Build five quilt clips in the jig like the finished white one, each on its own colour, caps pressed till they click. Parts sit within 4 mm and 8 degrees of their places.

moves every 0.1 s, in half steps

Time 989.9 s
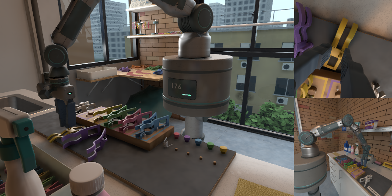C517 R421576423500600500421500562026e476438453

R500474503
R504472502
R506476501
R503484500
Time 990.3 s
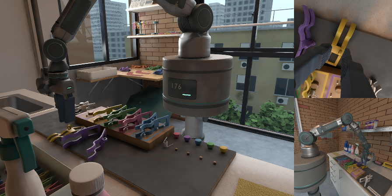C517 R421571423499600500421500562026e478435454

R503490500
hold
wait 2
R503498500500500500520
hold
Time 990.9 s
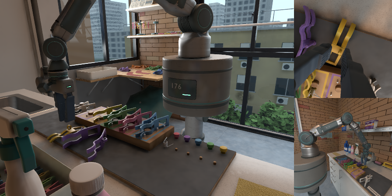C517 R421571423500600500421500562026e478434454

hold
hold
hold
hold
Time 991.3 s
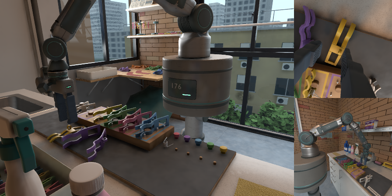C517 R421571423500600500421500562046e478435454

R504500505500506500500
R504508512500514500500
R504518517500518500500
R504526517502518499500
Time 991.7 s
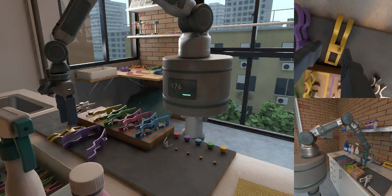C517 R421574426500600500428500569046e477436455

R504532513501512499500
R503536506
R504532501
R503522500
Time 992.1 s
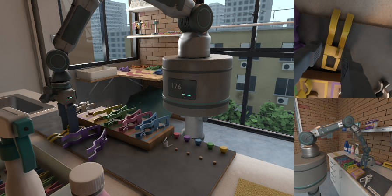C517 R421581427501600501431500572046e474441454

R503512500499500501500
R501506501
R501502501
R503500500
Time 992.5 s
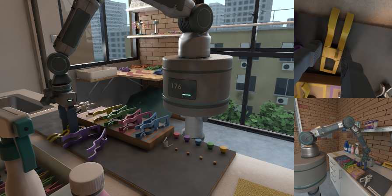C517 R421583427500600500431500572046e474443454

R503498500500500500486
hold
hold
hold
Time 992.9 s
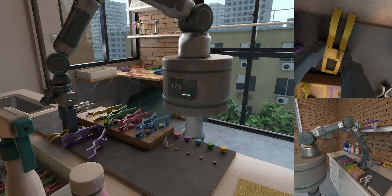C517 R421583427501600500431500572039e474443454

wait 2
R503492500
R504480501500500500490
R504466501500490500500
R501458501500474500500
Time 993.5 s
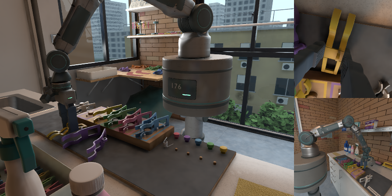C517 R421580427501600500429500570039e475440455

R499460504500456500500
R495470507500442500500
R491478509500434500500
R490486510500430500500
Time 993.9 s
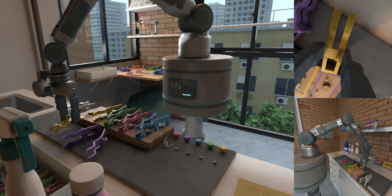C517 R420574428501600500407501537039e476436456

R487492511500430500500
R486498512500430502500
R487504511498430502500
R490510512498430500500
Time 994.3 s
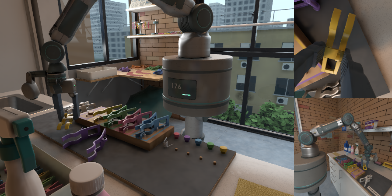C517 R416574430500600500401500485039e474437458

R493514509500430500500
R494516507500430500500
R497516503499432502500
R500518504500438500500
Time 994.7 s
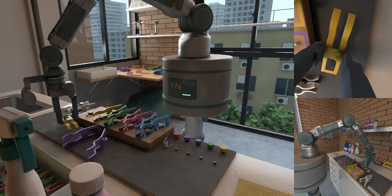C517 R414578432501600500421500438039e472441459

R502516504500454500500
R501512501500474500500
R503506500
R503500500500498500500
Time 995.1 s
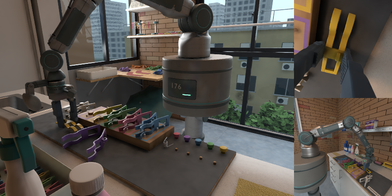C517 R414581432501600500437501422039e471444458

R503498500
hold
hold
R503496500501498502500
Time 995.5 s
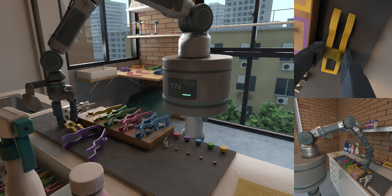C517 R414581432501600500437501422039e471444458

hold
hold
R503502500
R503508500
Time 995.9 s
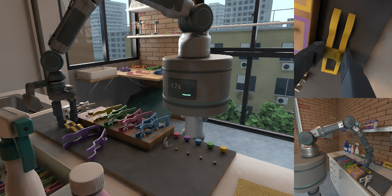C517 R414581432501600501438501421039e471444458

R503508500
R503504500
hold
R504500502500500500510
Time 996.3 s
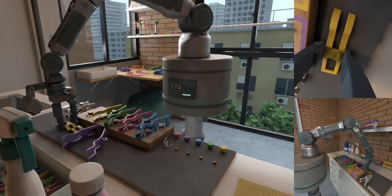C517 R414583432501600500438501422039e471445458

R504500502501500502507
hold
R503496500
hold
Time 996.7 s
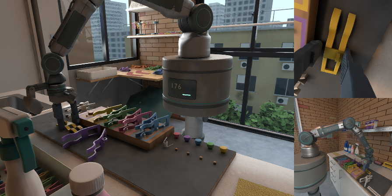C517 R414583432501600501438501422046e471445458

R500490497503500498500
R500486497508500494500
R500482497516500488500
R502482499520500484500
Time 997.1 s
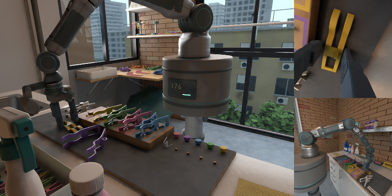C517 R414581432506600507438509422046e471448456

R503484500520500484500
R504490502519500485500
R504492502514500489500
R503496500511500494540
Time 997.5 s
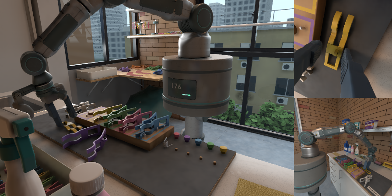C517 R414579432516597520440526424046e470456453

R503498500504500499540
R503498500500500500540
R504496502500500500538
hold
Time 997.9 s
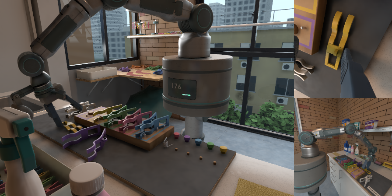C517 R414579432517596522440528425087e470458452

hold
hold
hold
R503504500
R502512503
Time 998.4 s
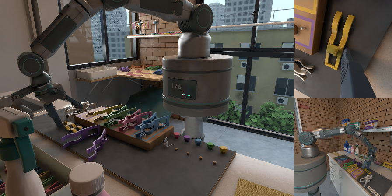C517 R414580432517596522440528425090e470458452

R505512503499498498500
R507506505
R509500508498500501500
R513498513
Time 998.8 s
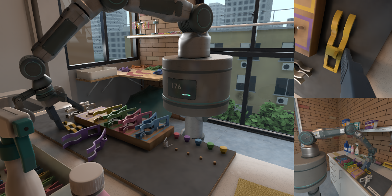C517 R415582433518596522441528424090e469459453

R515496516
R516498518
R515498516
R514496515
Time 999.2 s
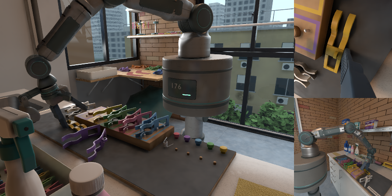C517 R417582436517596521441527424090e470455454

R513496513
R510496510
R509498508
hold
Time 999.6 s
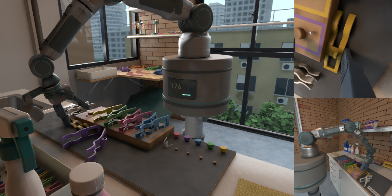C517 R419582438517596521441527424090e470453455

hold
hold
R504494502
R504490502
R504486502
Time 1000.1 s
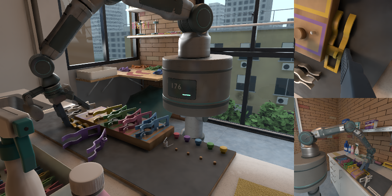C517 R419582438517596521441527424090e470452455

R504486502
R505488504
R505488504
R505486504
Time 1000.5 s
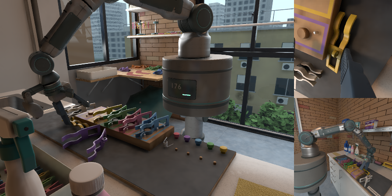C517 R419579438517596521441527424090e470451455

R506486505
R506488505
R508492507
R508492507
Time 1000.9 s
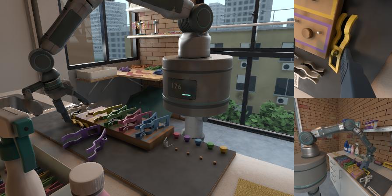C517 R419577438517596521441527424090e471449456

R509494508
R506492505
R506492505497500502500
R506494505492500506500
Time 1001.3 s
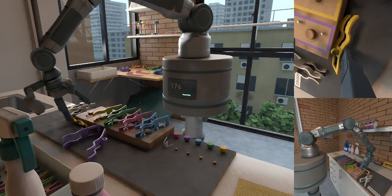C517 R420576440517596520441526424090e471446456

R508494507489500509500
R508494507489500509500
R506494505489500509500
R506496505489500509500
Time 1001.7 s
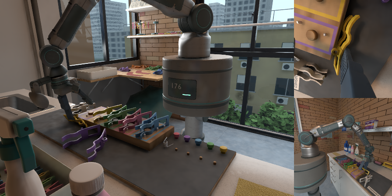C517 R421576441511599513439516422090e472440459

R508496507487500510500
R509496508486500511500
R510496510486500511500
R508496507491500507500
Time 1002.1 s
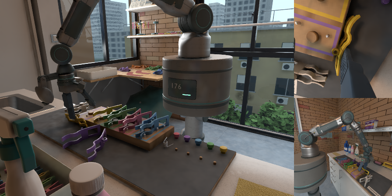C517 R422576443503600503439504421090e474434463

hold
hold
hold
hold
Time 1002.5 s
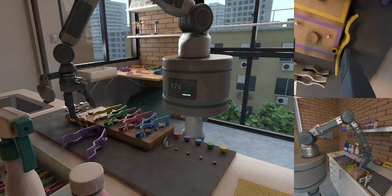C517 R422576443502600501439502421090e474433464

R502484499
R503468498500500500460
R521450501498500501460
R548440506498500501460
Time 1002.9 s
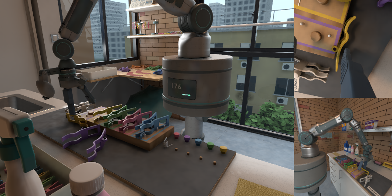C517 R424570443502600501438502421080e476429464

R577444514498500501460
R596460517500500500463
R603478516500500500500
R595492515
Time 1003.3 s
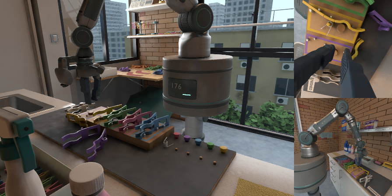C517 R442561445500600500439500421019e486414466

R574504514
R547510509
R526510505
R514508502
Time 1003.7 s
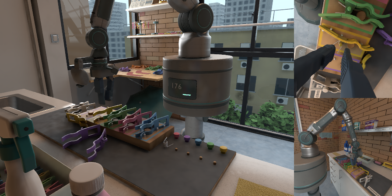C517 R453563447500600500439500421019e489412465

R506504501
R503500500
hold
hold
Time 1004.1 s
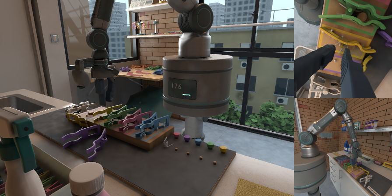C517 R453564447501600500438501421019e489412465

R506508501
R506518501498502501500
R503520500
R503518500
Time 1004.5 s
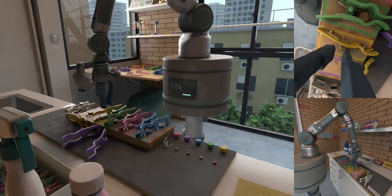C517 R453568447501600500438500422019e487415464

R503512500
R505506503
R507500505
R508498507
